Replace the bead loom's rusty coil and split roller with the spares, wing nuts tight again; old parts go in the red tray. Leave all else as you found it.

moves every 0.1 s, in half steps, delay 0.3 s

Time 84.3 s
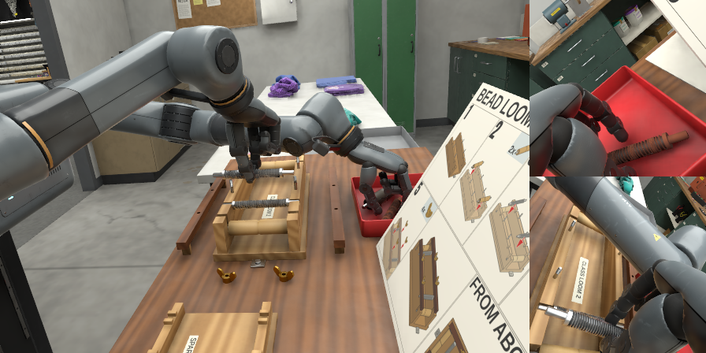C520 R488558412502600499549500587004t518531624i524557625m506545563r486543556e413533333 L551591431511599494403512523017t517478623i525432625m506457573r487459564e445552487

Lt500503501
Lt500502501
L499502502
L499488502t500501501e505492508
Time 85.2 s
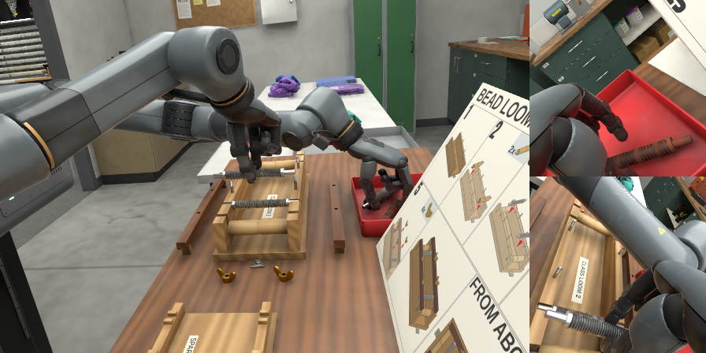C520 R488558412502600499549500587003t517531623i524557625m506545563r486543556e413533333 L550586433510599494403511523018t517479624i526431625m506457575r487460566e446550490

R503502530 L485460572502496504500
R506504557 L484456579502496504500
R510508578 L482456585501496505500
R513508592500502500500 L483456588501496505500
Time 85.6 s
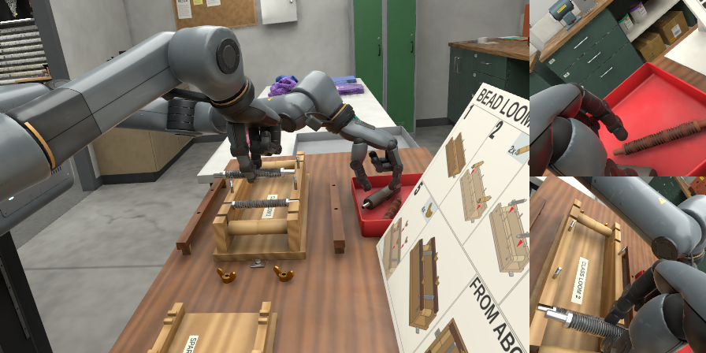C520 R489558414502600500549500587003t517531623i524557625m506545563r486543556e414533335 L547579445509599495403510521018t517478623i526430625m506457575r487460566e445550503

R513508596 L482462589501496505500
R510508597e540494561 L481468591502496504500e484486562
R510508597 L480476593502496504500
R512508598 L480482593501496505500
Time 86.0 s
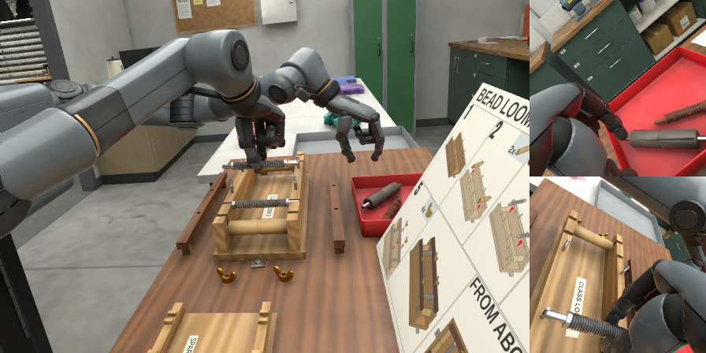C520 R491560433501600499549500587003t517531623i524557625m506545563r486543556e424534346 L543570464506600497402507518018t517478623i526430625m506457575r487460566e443548517

R512510598 L482490594503496507500
R513510596 L482496594
R510508589 L481498591502498504500
R509506580 L481498587501496505500
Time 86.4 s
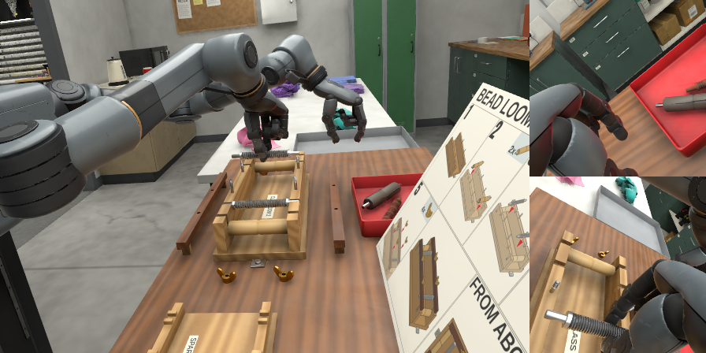C520 R493562452501600499549500587003t516531623i524557625m506545563r486543556e430533358 L539566482504600498401504516018t517478623i526430625m506457575r487460566e439547527

R508504565e508490556 L485500572
R506504548 L489500554501498503500
R503502523t505514496 L494498529
R501500505501500498500 L498500508502498501500
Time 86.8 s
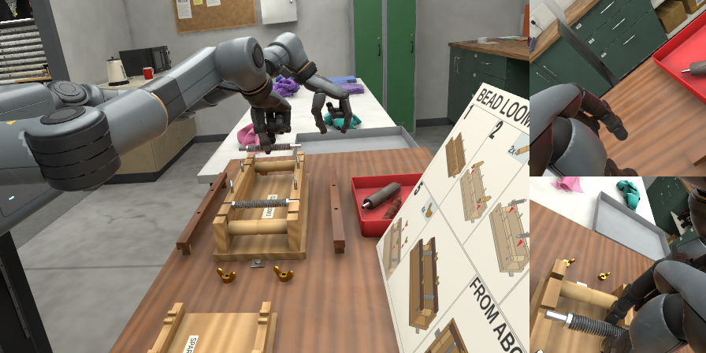C520 R496564473500600500549500587003t516531623i524557625m506545563r486543556e435532378 L535566504501600499401501513018t517478623i526430625m506457575r487460566e431547540

L498500499
hold
hold
hold
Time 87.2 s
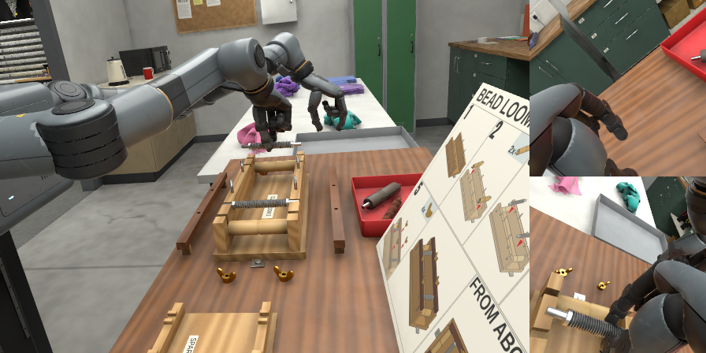C520 R496565476501600500549500587004t518531624i524557625m506545563r486543556e436532381 L534566508500600500401500512018t517478623i526430625m506457575r487460566e429546541

R498514499501492505500t502514496
R498528499503482511500
R501530498503482511500
R500524500501486510500
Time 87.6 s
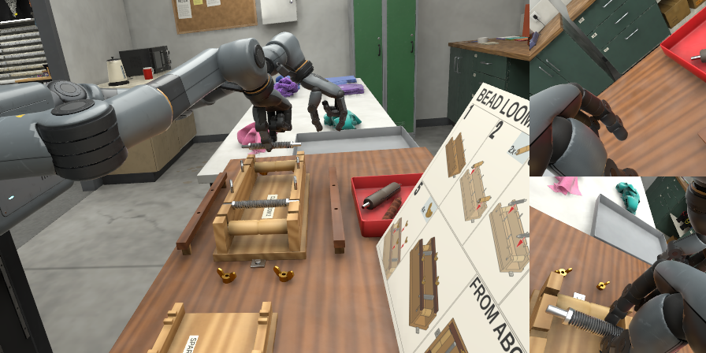C520 R496566476500600500547500588004t518531624i524557625m506545563r486543556e436533381 L534566508500600500401500512018t517478623i526430625m506457575r487460566e429546541

R498518499
R498512499501498503500
R502508504
R505508508
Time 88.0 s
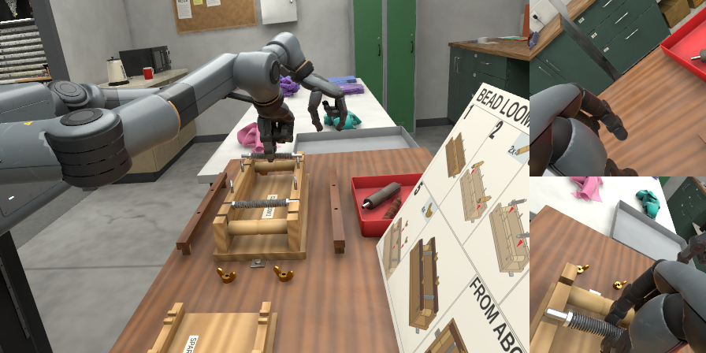C520 R496572476493600501538502593004t517531623i524557625m506545563r486543556e436536384 L534566508500600500401500512018t517478623i526430625m506457575r487460566e429546541

R503508502499500497500
R499508495499500495500
R498506496500500493500
R498506503500500493500
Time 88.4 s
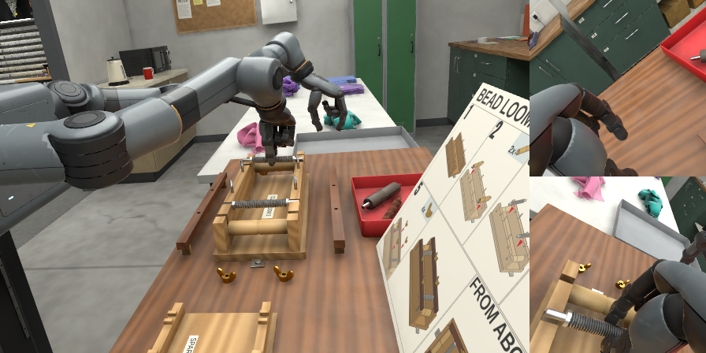C520 R497574477493600501537502593004t517531623i524557625m506545563r486543556e436537386 L534566508500600500401500512018t517478623i526430625m506457575r487460566e429546541

R498506503
R497504498499500497500
R498504496499500495500
R498504499
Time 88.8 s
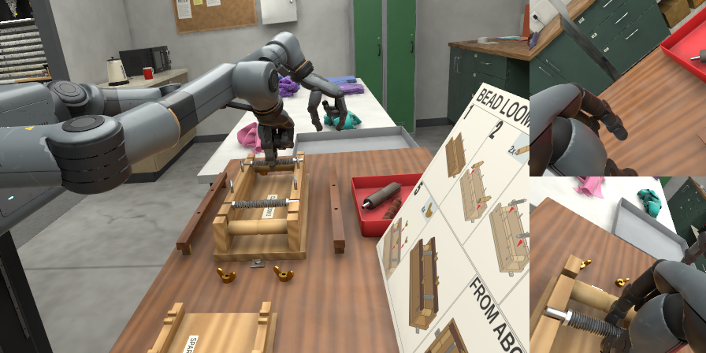C520 R496575476497600500538501593004t517531624i524557625m506545563r486543556e436537384 L534566508500600500401500512018t517478623i526430625m506457575r487460566e429546541

R499502502499498497500
hold
hold
hold
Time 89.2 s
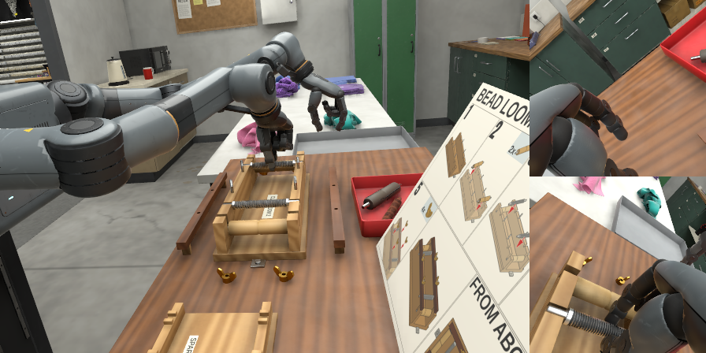C520 R496576476500600500538500593004t517531624i524557625m506545563r486543556e436538382 L534566508500600500401500512018t517478623i526430625m506457575r487460566e429546541

R500500500t501507498i499493497
Rt499500500i500499500
Rt500499500i500501500
Rt500499500i500502500
Rt500498500i500502500
Rt500498500i500503500
Rt501493500i501509500m500499504r500498504
Rt500496500i501508500m500498507r500497506
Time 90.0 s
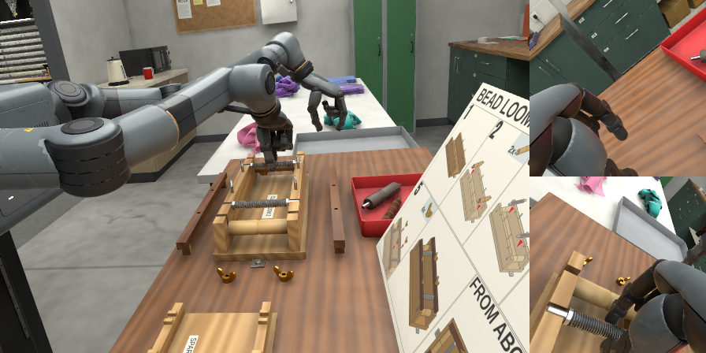C520 R496576476500600500537500593007t517528624i525559625m506545563r486543556e436538383 L534566508500600500401500512018t517478623i526430625m506457575r487460566e429546541

Rt500499500m500499508r500498507
Rm500500506r500499505
Rm500501504r500500504
Rm500500503
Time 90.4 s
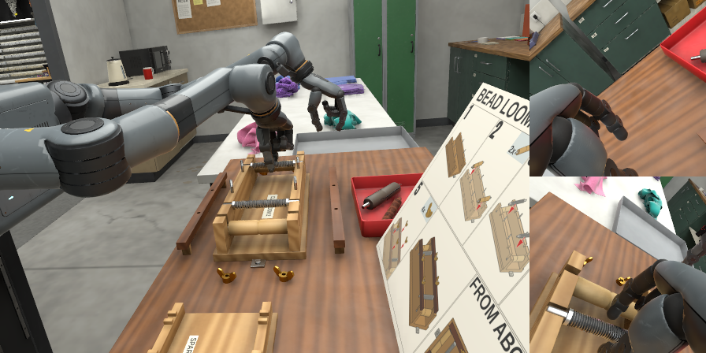C520 R496576476500600500537500593015t517524624i525568625m506543570r487540562e436538383 L534566508500600500401500512018t517478623i526430625m506457575r487460566e429546541

Rm500500502
hold
R500490500t500497500i500502500
R500472500
R500454496500508500500t500498500 L500502493
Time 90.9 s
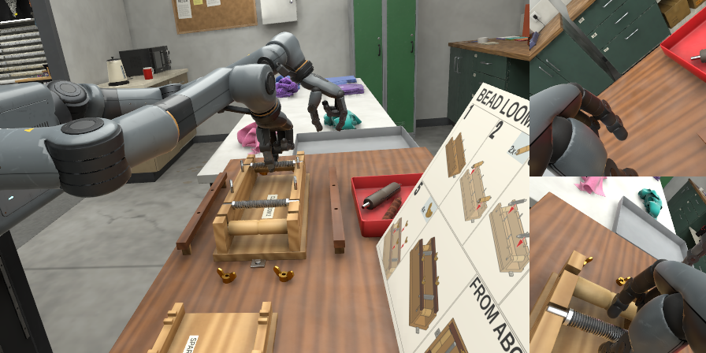C520 R496576476500600500537500593015t517525624i525568625m506543574r487540566e436538383 L534566508500600500401500512018t517478623i526430625m506457575r487460566e429546541

R504440486500518500500e501466487 L497508482
R509444468500528500500e499466471 L495512469e502504497
R518466446500534500500e495482457 L495514462e503502495
R525486431500534500500e494494452 L495514457
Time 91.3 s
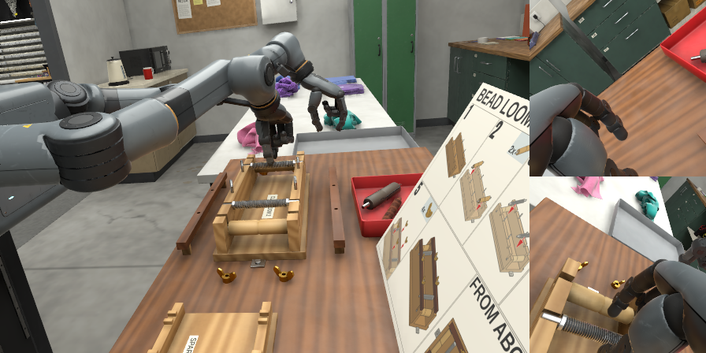C520 R496571476500600500539500592018t517522624i526570625m506544575r487540566e436536382 L534566507500600500401500512018t517478623i526430625m506457575r487460566e430546541

R526498425500534500500e489498444 L494520455
R526500425500536500500 L494520452
R525500426500536500500 L492520451
R525500426500536500500 L494518452
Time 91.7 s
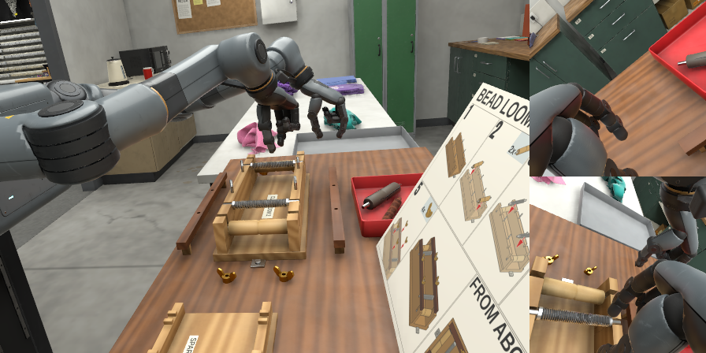C520 R500563466500600500559500580018t517522624i526570625m506544575r487540566e435531374 L533569500500600500401500512018t517478623i526430625m506457575r487460566e430548540

R525500426500536500500 L494518455
R526500425500534500500 L494516459
R526500425498534499500 L495516462
R525500426498536499500 L496512467
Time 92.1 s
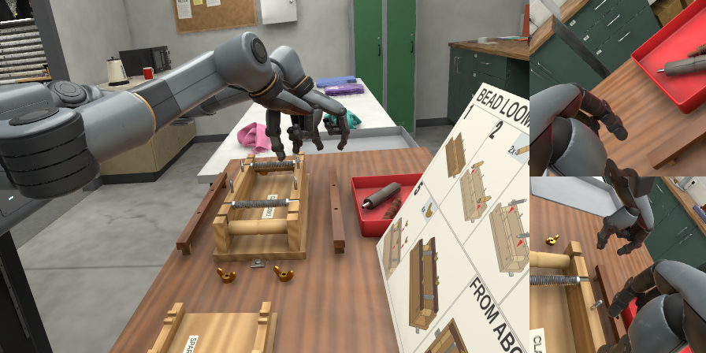C520 R507563447500600500581500558018t517522624i526570625m506544575r487540566e431531362 L531574488500600500401500512018t517478623i526430625m506457575r487460566e433551535

R524504428500536500500e488492474 L496512472
R525514431500536500500 L497508482
R523526434500534500500 L498502492
R522540436500534500500
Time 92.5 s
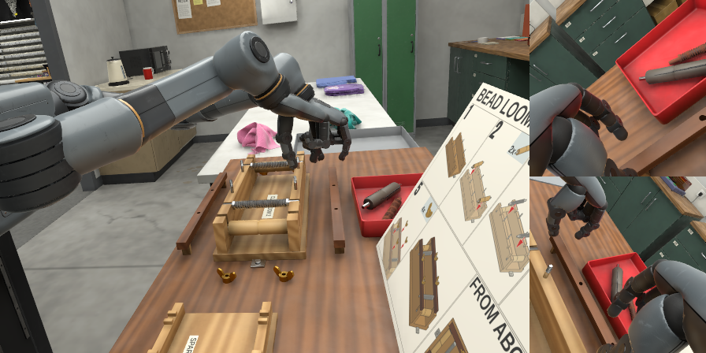C520 R512563431500600500594500534018t517522624i526570625m506544575r487540566e429531355 L530577480500600500401500512018t517478623i526430625m506457575r487460566e434553532

R521546441498536499500
R518546446498534499500
R517540452500530500500
R512530465499522502500
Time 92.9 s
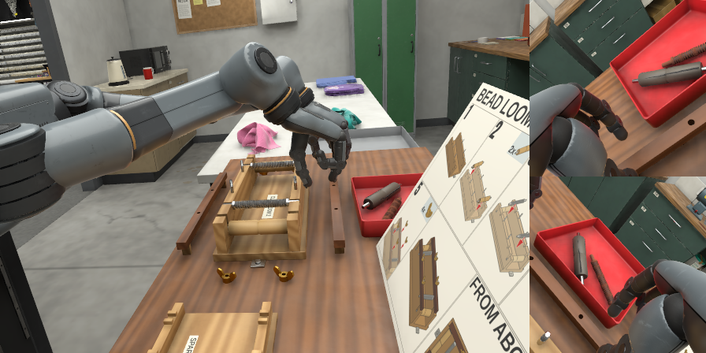C520 R518570416500600500600500508018t517522624i526570625m506544575r487540566e427534351 L530578478500600500401500512018t517478623i526430625m506457575r487460566e434553532

R504512486
hold
hold
hold
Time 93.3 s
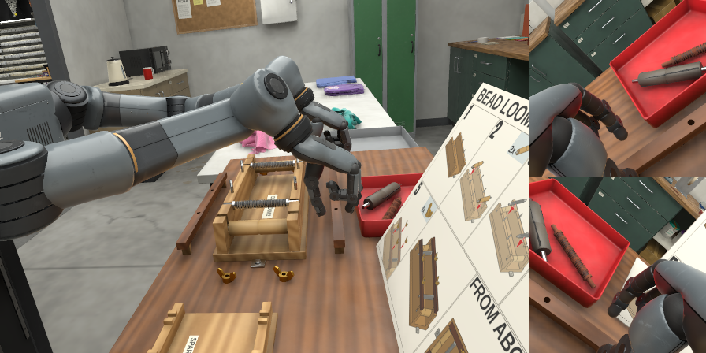C520 R521577407499600500599501488018t517522624i526570625m506544575r487540566e427537351 L530578478500600500401500512018t517478623i526430625m506457575r487460566e434553532

R500520500t500504499i500496499 L500520500t500499500
R500540500499500497500t500508498i499492498m500500498r500500499 L500540500t500495499i500504499m500500499r500500499
R500544500t500503500i500498500m500501500r500500501 L500544500t500498500i500501500m500499500r500500501
R499534502t500504499i500496499m500500499r500500499 L500532500t500498500i500501500r500499500
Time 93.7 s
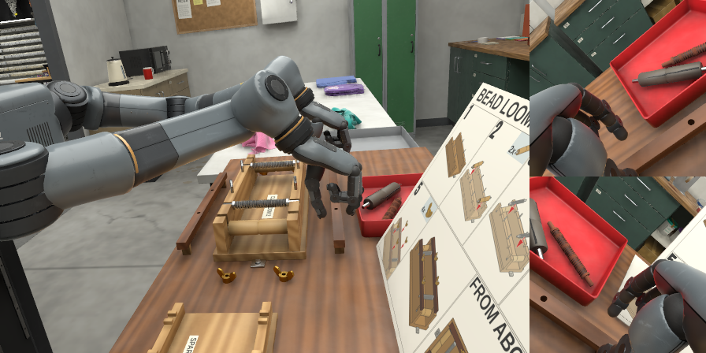C520 R521578407500600500599500488018t517522624i526570625m506544575r487540566e427537351 L530578478500600500401500512018t517478623i526430625m506457575r487460566e434554532

R499520502t500497501i500503501m500500501r500500501 L499518502t500494499i499506499m500500498r500499498
Lt500501500i500499500m500501500r500499500
Lt500496500i500504500m500501500r500501500
Rt500502500i500498500 Lt500501501i500499501m500500502r500501501
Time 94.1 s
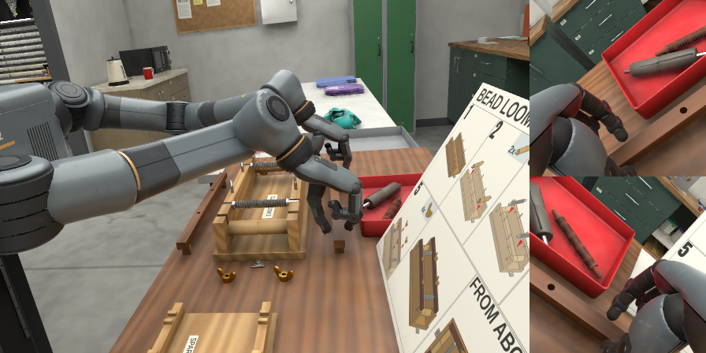C520 R521586407501600500599499488009t517528623i525564624m506544574r487540566e426541351 L530587478500600500401500512014t517475623i525432624m506456574r487460566e433557532

Rt500505500i500495500 Lt500497501i500503501
Rt500505500i500495500 Lt500497500i500503500
Rt500504500i500495500 Lt500495500i500505500
Rt500504500i500494500 Lt500495500i500505500
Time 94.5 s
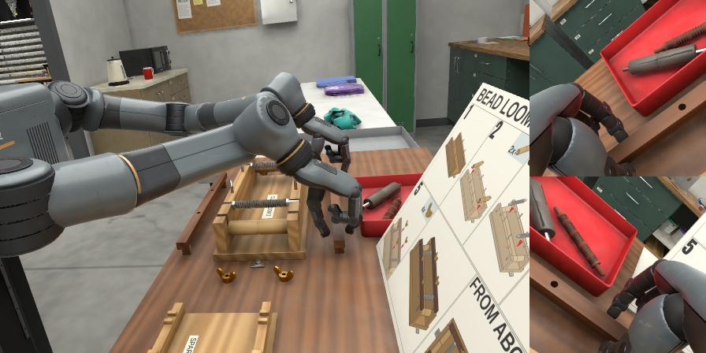C520 R521586407501600500599499488013t517526624i525567625m506544575r487540567e426541351 L530587478500600500401500512010t517472623i525435624m506457574r487460566e433557532

Rt500502499i500497499 Lt500499500i500502500
Rt500507498i499493497m500500498r500500498 Lt501495498i500506497m500500498r500500499
Rt501512496i499489495m500500497r500500497 Lt501490497i499511496m500500497r500500497
R500498500t501513496i499488495m500500497r500500497 L500498500t501487496i499512496m500500497
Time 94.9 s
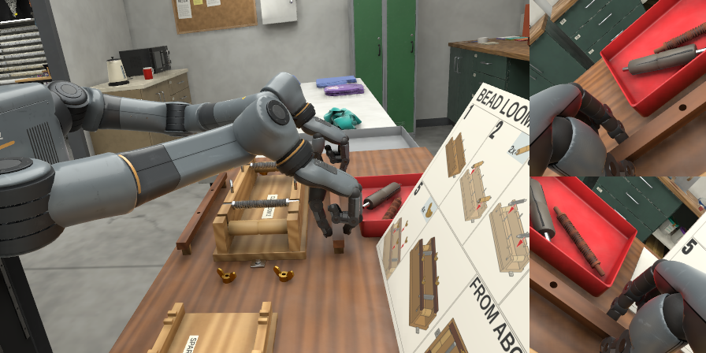C520 R521586407501600500599499488006t517530624i525562626m506544575r487540567e426541351 L530587478500600500401500512006t517469624i525438626m506456575r487460566e433557532

R500488500i499488496m500500497r500500497e499486497 L500488500m500500497r500500497
R500474500m500500497r500500497 L500474500t501487496i499512496m500500497r500500497e502484504
R498464499m500500497r500500497 L498464499m500500497r500500497
R498464499500498500500m500500497r500500497 L498464499m500500497r500500497
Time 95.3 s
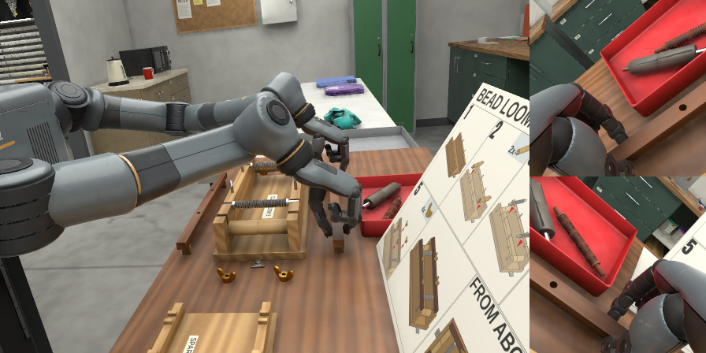C520 R521586407501600500599499488005t517532623i525561624m506544571r487540564e426540351 L530587478500600500401500512004t517469623i525439625m506456572r487460564e433557532

R498478499 L498478499
Rm500500497r500501497 L500492500m500500497r500499498
hold
Lm500500497r500499498
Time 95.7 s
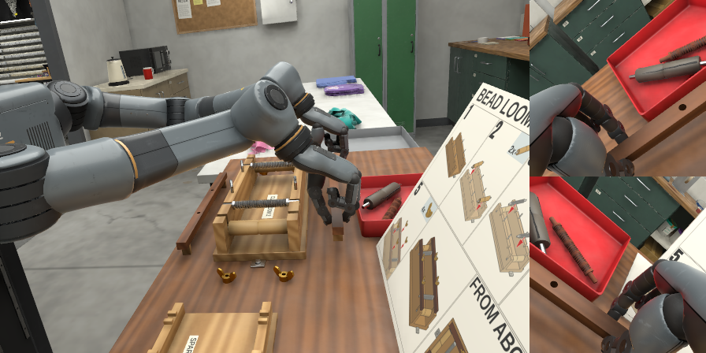C520 R521579407501600500599499489005t517532623i525561625m506544568r487541560e426536351 L530579478500600500401500512004t517468623i525439625m506456568r487460560e434553532

R500496500m500501498r500501499 L497496501
R492476502 L492474502
R481452505 L483450506m500499499r500499499
R468436507 L469434509
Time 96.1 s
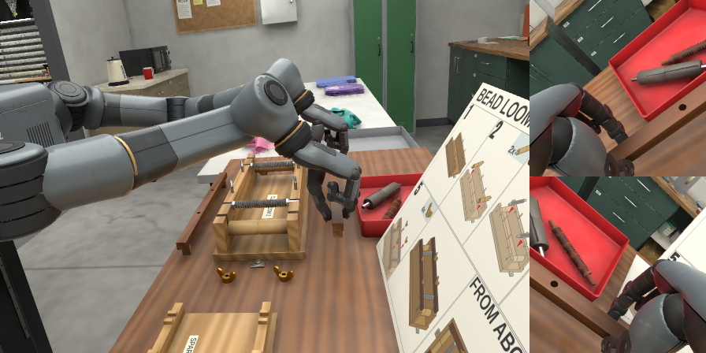C520 R521579407501600500599499489005t517532623i525561625m506544565r487541558e426536351 L530579478500600500401500512004t517468623i525439625m506456565r487459558e434553532

R459434510 L456432511
R451452513 L448446513
R445470514 L444468516
R451488513 L450486514
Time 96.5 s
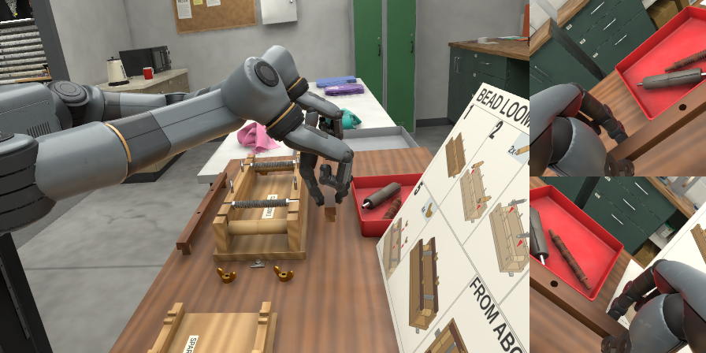C520 R517570408501600500599499489005t517532623i525561625m506545564r486542557e425533349 L526570479500600500401500512004t517468623i525439625m506455564r487458556e433551535

R464496509 L462494510
R481502505 L480500507
R495502501
hold
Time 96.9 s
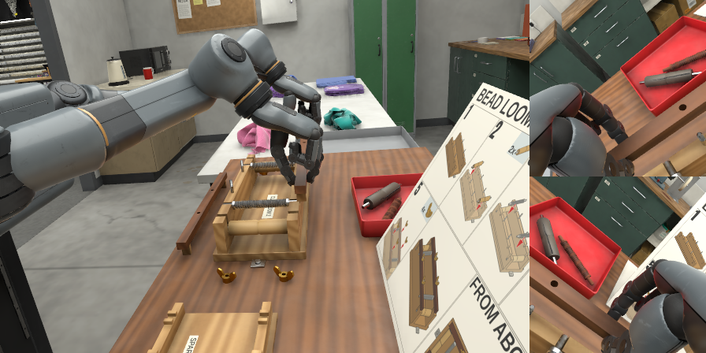C520 R505562411501600500599498489005t517532623i525561625m506545564r486542557e422531344 L514562482501600500401501512004t517468623i525439625m506455564r486458556e427549543

hold
R498506499 L497506501
R496512500 L497512501
R496514500 L499516502
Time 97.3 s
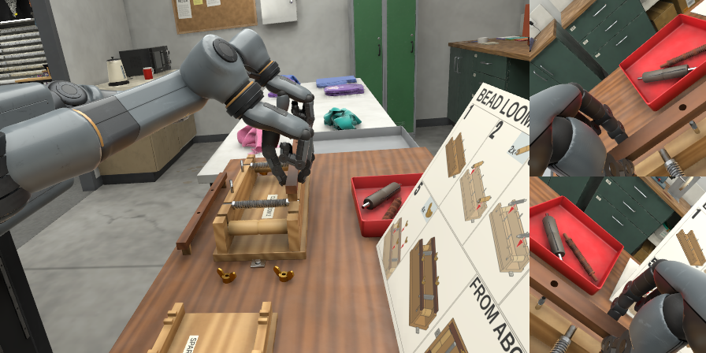C520 R504563412501600500599499489005t517532623i525561625m506545564r486542557e422531344 L513562483500600500401500512004t517468623i525439625m506455564r486458556e427549543

R497514501 L499516502
R500512500 L499514502
R500508500 L502510501
R503506499 L503506499
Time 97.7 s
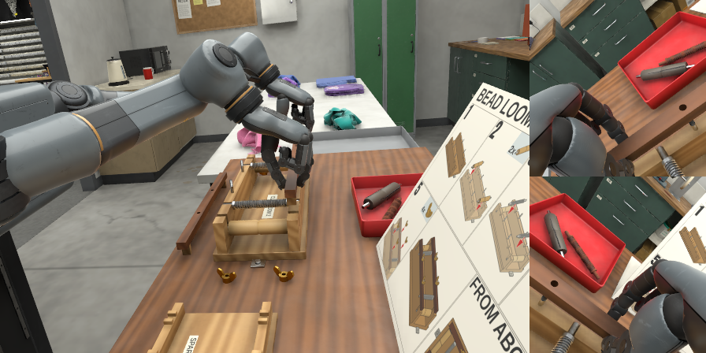C520 R503565412501600500599499489005t517532623i525561625m506545564r486542557e422532343 L512565483500600500401500512004t517468623i525439625m506455564r486458556e426550544

R503506499 L503506499
R501508498 L500508500
R500508500e499496495 L499506502
L500504500
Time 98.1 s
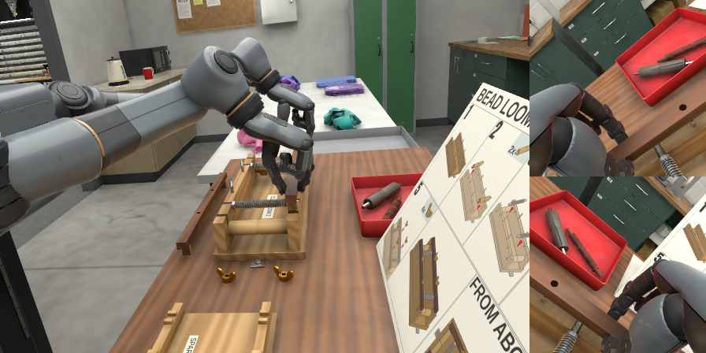C520 R503567412501600500599499489005t517532623i525561625m506545564r486542557e422533344 L513567483500600500401500512004t517468623i525439625m506455564r486458556e426551544

hold
hold
hold
R498510499 L500510500
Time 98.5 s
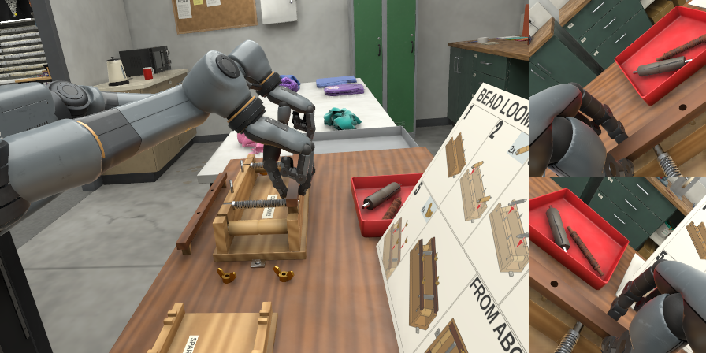C520 R503568412501600500599499489005t517532623i525561625m506545564r486542557e422532343 L513568483500600500401500512004t517468623i525439625m506455564r486458556e426551544

R498522499 L499522502
R500526500 L499524502
R500520500t501508498i499490497 L500520500t501491498i499510497e495502504
R500510500t501503499i500497499 L500510500t501497499i500503499
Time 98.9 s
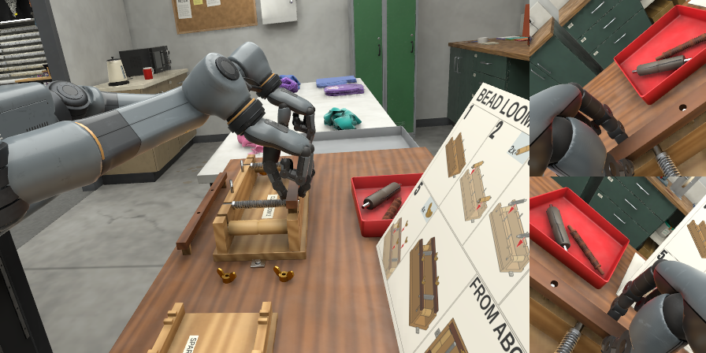C520 R503570412501600500599499489005t517532623i525561625m506545564r486542557e422533343 L513570483500600500401500512004t517468623i525439625m506455564r486458556e426552544

Rt500499500i500501500 Lt500501500i500499500
Rt500499500i500502500 Lt500501500i500499500
Rt500499500i500502500 Lt500501500i500498500
Rt500498500i500502500 Lt500502500i500498500
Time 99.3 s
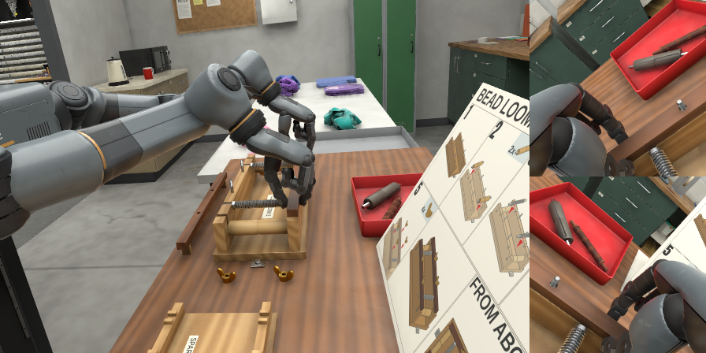C520 R503573412501600500599499489007t517530623i525562625m506545564r486542557e422535343 L513573483500600500401500512006t517469623i525438625m506455564r486458556e424553545

R498500499t500495500i500505500m500500502r500499501 Lt500505500i501495500m500500502r500501502
Rm500499505r500499505 Lm500501505r500501505
Rm500498507r500498506 Lm500502507r500502506
Rm500499507r500499506 Lm500501507r500501506
